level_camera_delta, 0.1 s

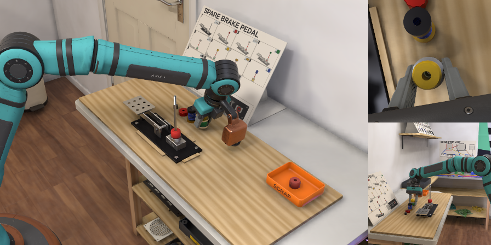R 53 845 1221, -25 91 34, 81 0 58, 35. Camera 887, -1 57 82, 100 1 0

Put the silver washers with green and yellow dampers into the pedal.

R499454498500500500465
